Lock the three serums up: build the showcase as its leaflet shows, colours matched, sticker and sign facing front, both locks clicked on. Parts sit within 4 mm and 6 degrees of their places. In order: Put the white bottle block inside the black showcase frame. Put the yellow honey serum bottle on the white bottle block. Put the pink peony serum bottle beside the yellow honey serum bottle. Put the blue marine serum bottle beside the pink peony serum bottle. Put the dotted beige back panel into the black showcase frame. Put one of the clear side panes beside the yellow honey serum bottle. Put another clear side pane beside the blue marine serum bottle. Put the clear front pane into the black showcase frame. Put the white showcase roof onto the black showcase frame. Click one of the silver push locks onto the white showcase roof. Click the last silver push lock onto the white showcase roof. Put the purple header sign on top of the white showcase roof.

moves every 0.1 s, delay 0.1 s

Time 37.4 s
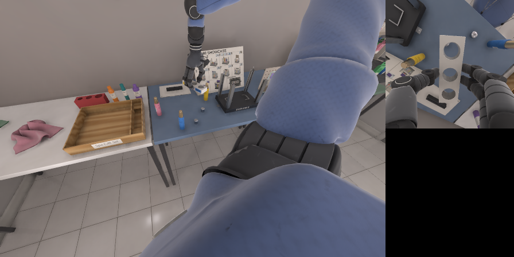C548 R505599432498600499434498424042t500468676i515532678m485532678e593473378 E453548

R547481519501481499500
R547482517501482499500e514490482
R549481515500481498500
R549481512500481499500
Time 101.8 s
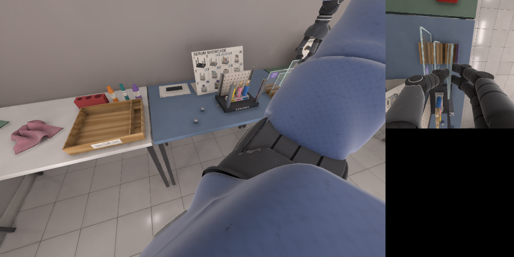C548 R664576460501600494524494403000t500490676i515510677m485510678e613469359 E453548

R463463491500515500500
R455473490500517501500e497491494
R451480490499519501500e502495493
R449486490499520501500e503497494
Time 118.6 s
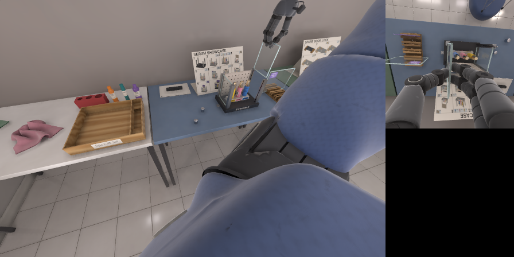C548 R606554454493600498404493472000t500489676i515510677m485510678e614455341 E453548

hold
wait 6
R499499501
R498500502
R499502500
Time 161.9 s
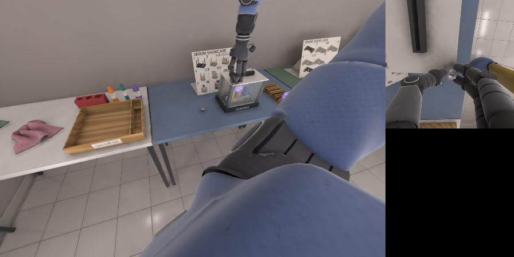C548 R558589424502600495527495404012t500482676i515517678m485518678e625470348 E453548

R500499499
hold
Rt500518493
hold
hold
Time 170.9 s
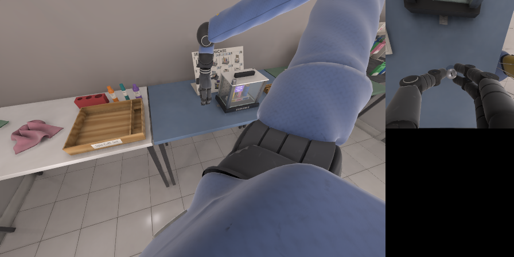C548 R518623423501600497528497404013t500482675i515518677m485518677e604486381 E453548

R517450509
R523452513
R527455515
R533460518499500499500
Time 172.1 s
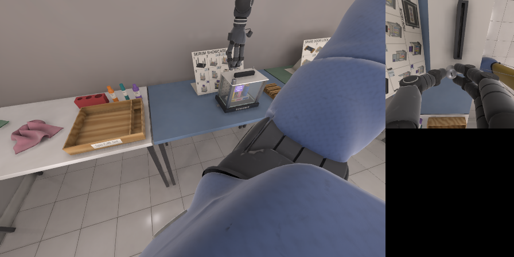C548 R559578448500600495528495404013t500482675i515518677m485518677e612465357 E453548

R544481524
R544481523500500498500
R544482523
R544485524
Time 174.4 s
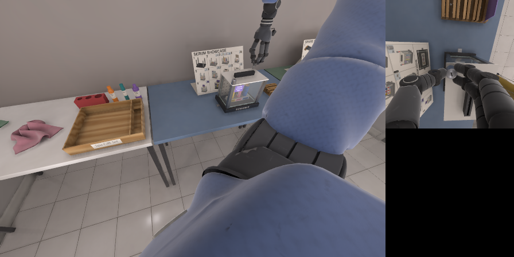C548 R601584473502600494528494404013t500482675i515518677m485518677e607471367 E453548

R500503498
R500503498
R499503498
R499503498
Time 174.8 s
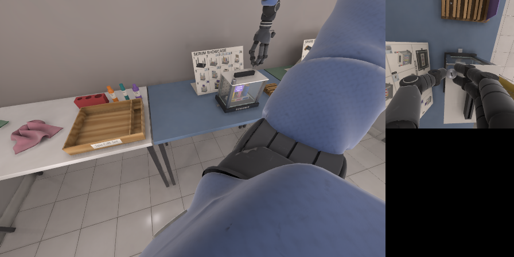C548 R601587473502600494528494404013t500482675i515518677m485518677e608473367 E453548

R500504498
R500504498
R500504498
R500503498
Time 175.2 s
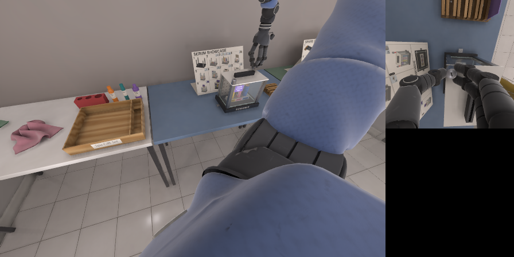C548 R601589473502600494528494404013t500482675i515518677m485518677e608474367 E453548

R500498498
hold
hold
hold
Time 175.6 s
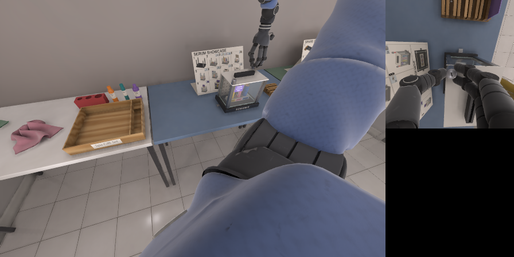C548 R601589473502600494528494404013t500483675i515518677m485518677e609474368 E453548

Rt500517493i500483494
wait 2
R500500498
R500501498
R500503498
R500505498
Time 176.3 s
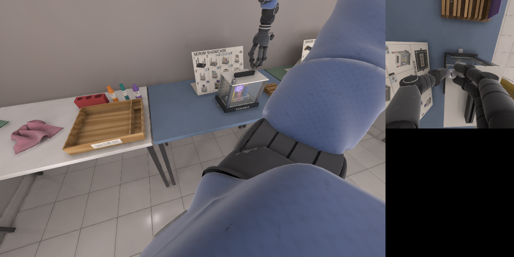C548 R601589473502600494528494404013t500482675i515518677m485517677e609474368 E453548

R500507498
R500508498
hold
R500507499t500518492i500485494m500486495
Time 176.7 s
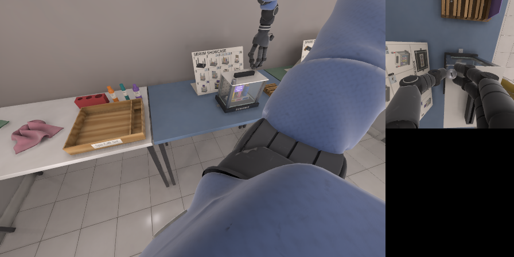C548 R601590473502600494528494404012t500483675i515518677m485517676e609474369 E453548

hold
hold
R500504498
R500500498
R500497498
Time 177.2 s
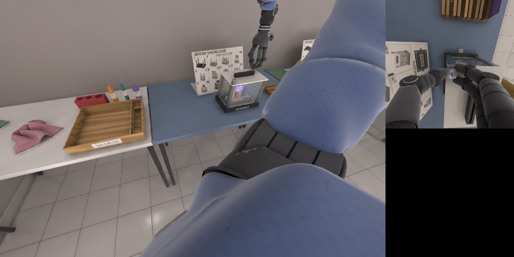C548 R601589473502600494528494404012t500483674i515519677m485518676e609474369 E453548

R500495498
hold
hold
Rt500513495i500488496m500489496
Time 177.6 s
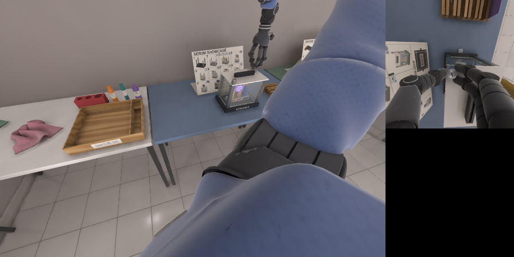C548 R601589472502600494528493404013t500483675i515519677m485518677e608474368 E453548

Rt500505498i500496499m500496499
Rt500499500i500501500m500501500
Rt500498500i500502500m500502500
Rt500497500i500503500m500503500
Rt500496500i500504500m500504500
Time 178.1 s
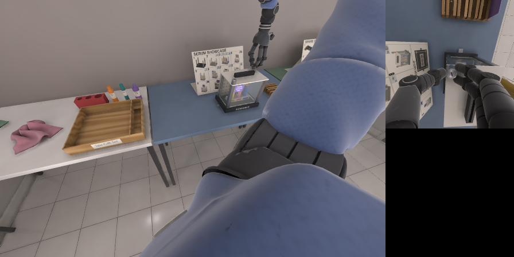C548 R601589472502600494528494404017t500481675i515521678m485520678e609474367 E453548

Rt500494501i500506500m500506500
Rt500494501i500504500
Rt500495501
hold
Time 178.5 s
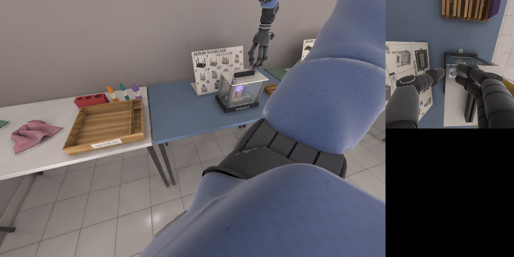C548 R601588473502600494528494404028t500475676i515526678m485525678e608474367 E453548

hold
Rt500499500
hold
Rt500499500
hold
R500497498
R500491498
R501483498t500504500i500497500m500497500
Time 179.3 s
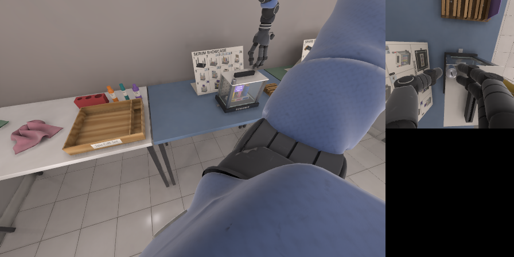C548 R601588472502600494528494404032t500472676i515526678m485527678e608473367 E453548

R503470497i500496500m500491500
R507462495t500504500i500496500m500496500
R523472490t500504500i500496500m500496500
R539491484t500504500i500496500m500497500
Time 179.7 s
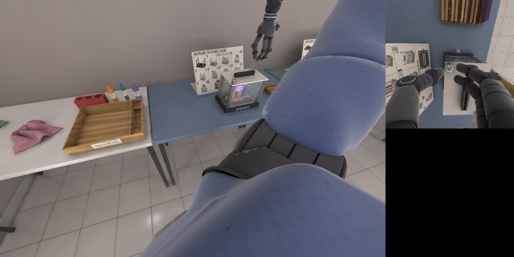C548 R606575471502600494528494404023t500476676i515522678m485521678e606466363 E453548

R548507481t500504500i500496500
R548514482t500501500i500499500m500499500
R547516482t500507498i500495499m500495499
R547515481t500501500i500499500m500499500
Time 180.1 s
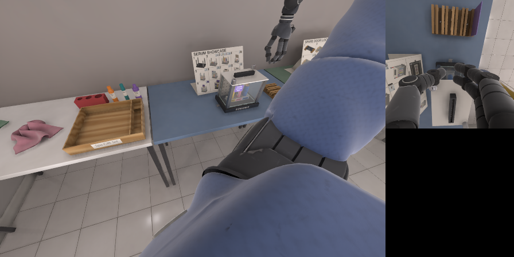C548 R624580465501600494528494404017t500479676i515519678m485519678e613468358 E453548

R547514480t500506498i500495499m500495499
R547514480t500499500i500500501m500500501
R548515481t500504499i500497499m500497499
R548516481t500497502i500501501m500502501e516517499
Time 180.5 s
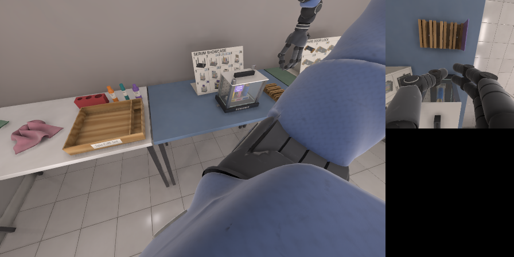C548 R645587457501600494528494404010t500483675i515516678m485516678e622471353 E453548

R546519482e516519500
R543523482e515520502
R535528486i500501500e515523505
R525533489
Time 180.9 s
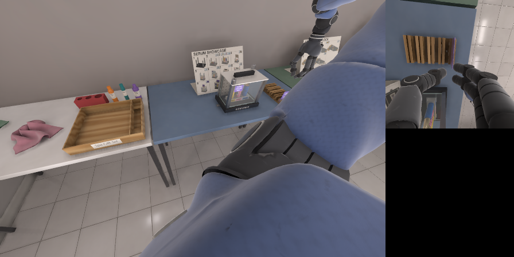C548 R665597450501600494528494404013t500481677i515517678m485517678e629477350 E453548

R514534493
R506530496
R501520498
R499512498
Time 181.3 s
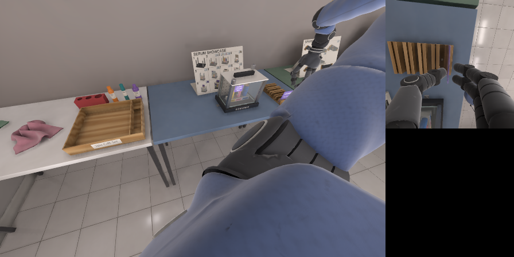C548 R670612448501600494528494404013t500481677i515517678m485517678e634485350 E453548

R499504499
hold
hold
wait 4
R499504498
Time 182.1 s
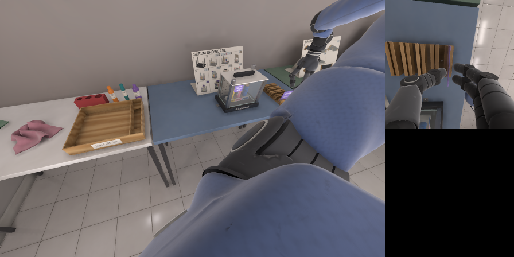C548 R670614448502600494528494404013t500481677i515517678m485517678e635486350 E453548

R499509498
R499514499
R500516499
R500516498
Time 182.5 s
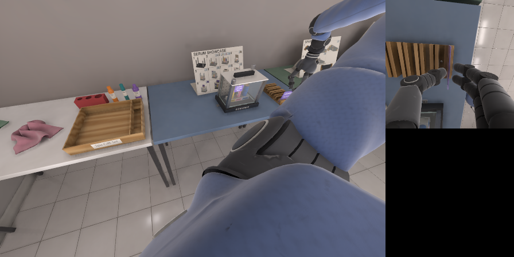C548 R670618448502600494528494404013t500481677i515517678m485517678e636488351 E453548

R499512498t500505500i500496500m500496500
R499506499i500495500m500495500
R499502499t500506500m500495500
R500500499t500505500i500495500m500495500
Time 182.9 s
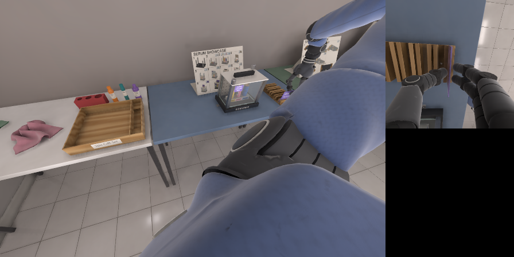C548 R670624448502600494528494404008t500484677i515515678m485514678e637491352 E453548

Rt500505500i500495500m500495500
Rt500505500i500495500m500495500
Rt500502499i500499499m500499499
Rt500509495i500494497m500493496
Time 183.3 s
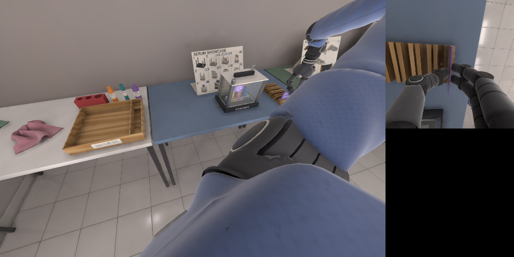C548 R670624448502600494528494404000t500488678i515511679m485510679e637492352 E453548

Rt500517491i500488494m500487493
R499499499t500522488i500483492m500483492
hold
Ri500484493
hold
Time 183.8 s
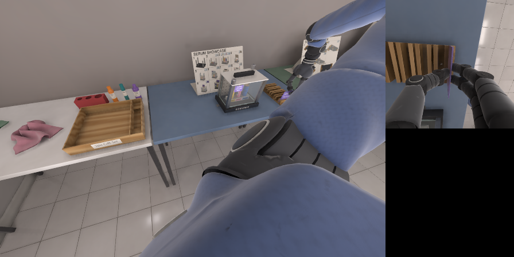C548 R670625448502600494528494404000t500490676i515510677m485510678e637492352 E453548

hold
R500491498
R500482498
R499471499e494495504
R499462499e492491503
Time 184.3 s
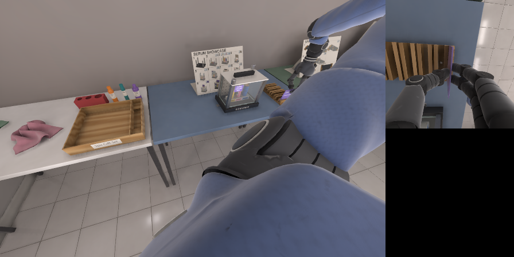C548 R670620447502600494528494404000t500490676i515510677m485510678e636490351 E453548

R499457499e489487504
R498455499e487485505
R492452499e485483504
R485450499e483481503
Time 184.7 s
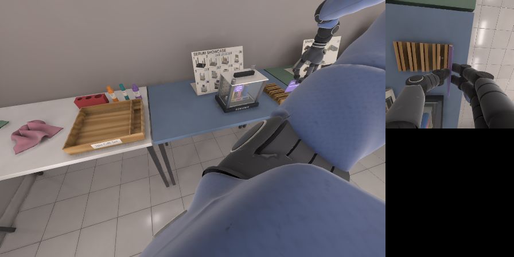C548 R670602448502600494528494404000t500490676i515510677m485510678e633481349 E453548

R475452498499500500500e482480503
R466456499
R458465499
R453474498
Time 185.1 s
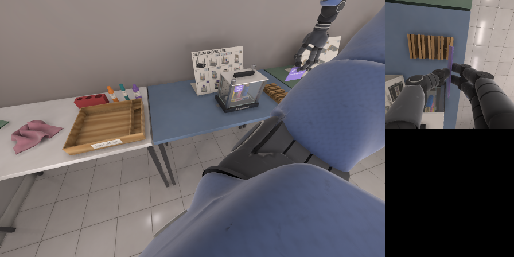C548 R658582448502600494528493404000t500490676i515510677m485510678e626469345 E453548

R450479499
R448481499
R447482499
R447482498499500501500
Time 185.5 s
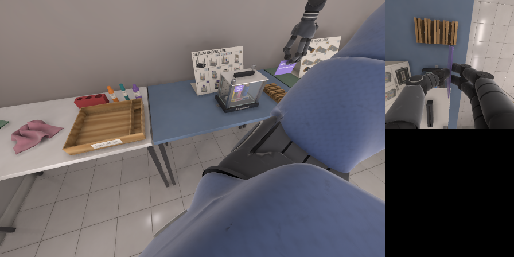C548 R636573448503600494528493404000t500490676i515510677m485510678e621462342 E453548

R448482498
R447482498
R448482498
R448482498
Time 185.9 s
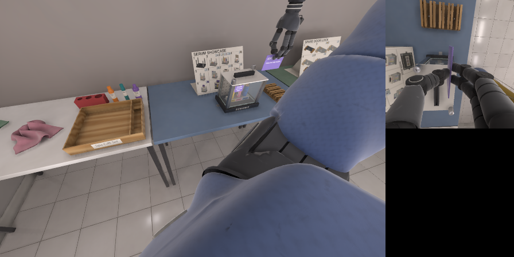C548 R613566447503600493528493404000t500490676i515510677m485510678e616456341 E453548

R448482499
R448483499
R451490498499500501500
R455501498
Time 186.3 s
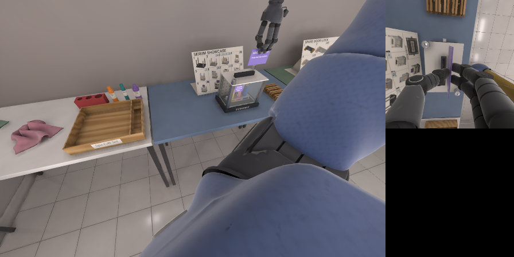C548 R590559447503600493528492404000t500490676i515510677m485510678e609452343 E453548

R471514499
R488523498
R498521498
R500513498
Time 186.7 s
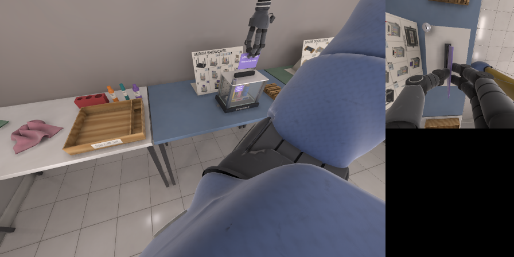C548 R580567447502600492528492404000t500490676i515510677m485510678e609456348 E453548

R499505498
hold
hold
hold
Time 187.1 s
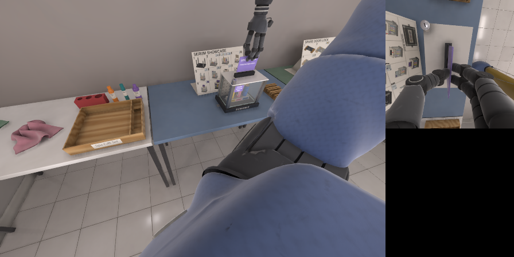C548 R580569447502600492528492404000t500490676i515510677m485510678e610457348 E453548

hold
hold
R501498498
hold
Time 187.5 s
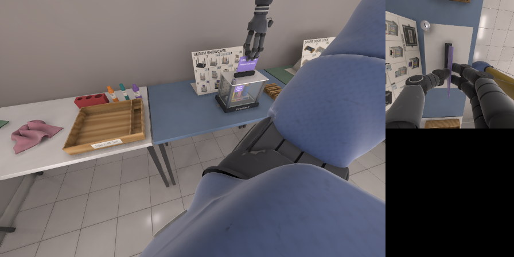C548 R580569447502600492528492404000t500490676i515510677m485510678e610457348 E453548

hold
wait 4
Rt500520490i500484492
hold
hold
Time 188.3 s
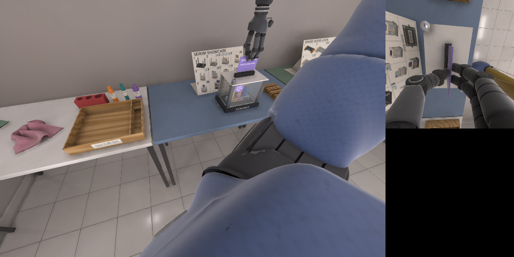C548 R580569447502600492528492404000t500490676i515510677m485510678e610457348 E453548

hold
R499499498
R499500499501499500500
R500502499
R500503498
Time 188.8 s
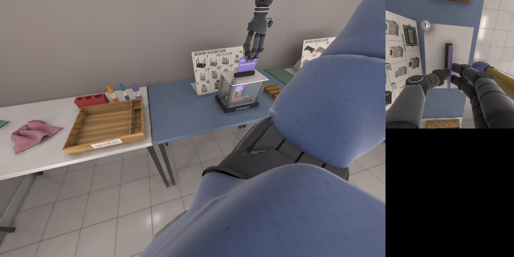C548 R580569447502600493529493405000t500490676i515510677m485510678e611457348 E453548

R500503498
R500503498
R500503498
R500503498
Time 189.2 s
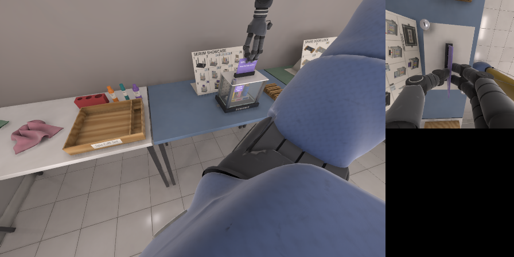C548 R580572447502600493529493405000t500490676i515510677m485510678e612458349 E453548

R500504498
R500504498
R500504498
R500503498
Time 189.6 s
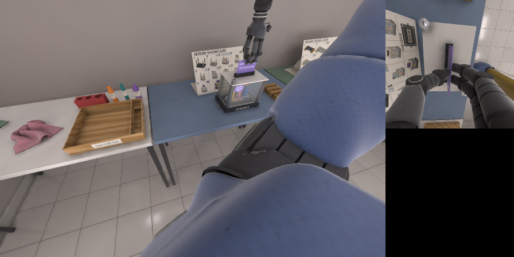C548 R580574447502600493529493405000t500490676i515510677m485510678e612459349 E453548

R500503498
R500503498
R500503498
R500503498
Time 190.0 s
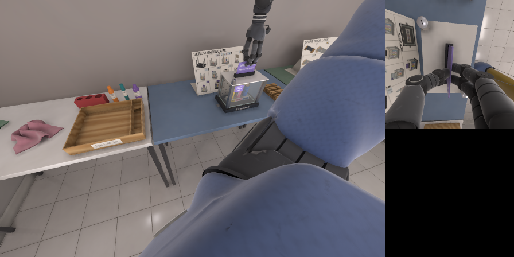C548 R580576447502600493529493404000t500490676i515510677m485510678e613460350 E453548

R500502499
R500498498
hold
hold
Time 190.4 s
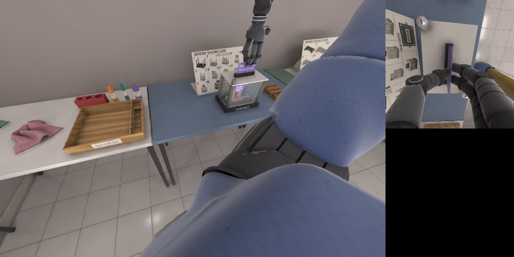C548 R580576447502600493529493404000t500490676i515510677m485510677e614461350 E453548

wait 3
Rt500513494i500489496m500489496
Rt500503499i500497499m500497499
Rt500499500i500501500m500501500
R500499499t500498500i500502500m500502500
Rt500497500i500503500m500503500
Rt500494500i500505500m500505500
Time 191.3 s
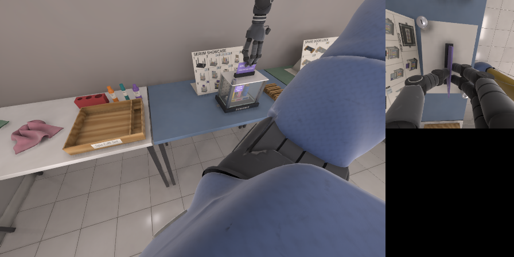C548 R580576447502600493529493404001t500488676i515512678m485511678e614461350 E453548

Rt500493500i500506500m500505500
Rt500495500i500504500
hold
Rm500501500
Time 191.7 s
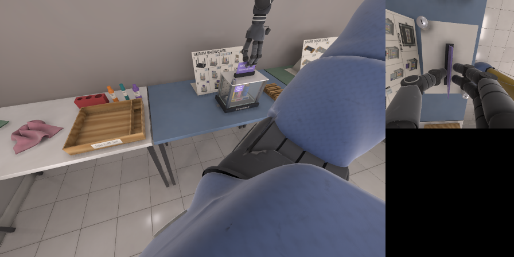C548 R580577447502600493529493405012t500482676i515517678m485516678e613461350 E453548

hold
hold
R500491498t500494500i500506500m500507500
R500481498t500485500i500515500m500515500
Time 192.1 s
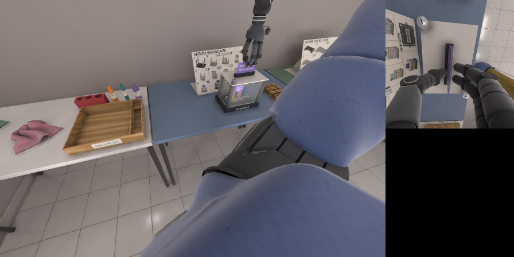C548 R580576447502600493529493405014t500481676i515517678m485517678e614461350 E453548

R500467496t500483500i500517500m500517500
R501458492m500513500
R504457482
R508463471
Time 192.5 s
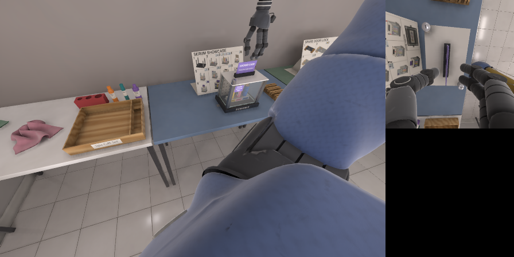C548 R580562445502600493529493404047t500464677i515534678m485534678e610454345 E453548

R510474467
R509484470
R506491478
R503495486
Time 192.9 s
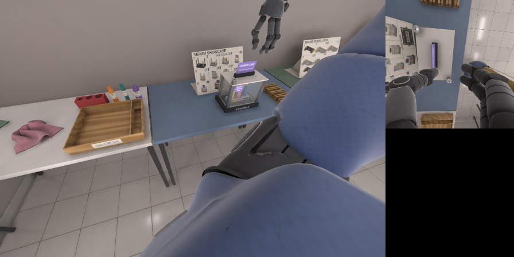C548 R584552433502600494529494404049t500463677i515535678m485535678e613448332 E453548

R500497493
hold
R500498498
hold
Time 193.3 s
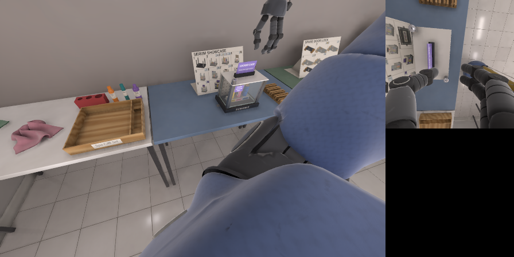C548 R585552431502600493529493405049t500463677i515535678m485535678e614447329 E453548

hold
hold
hold
hold
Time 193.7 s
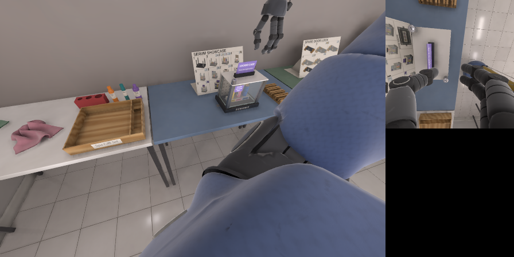C548 R585552431502600493529493405049t500463677i515535678m485535678e614447329 E453548

hold
hold
hold
hold
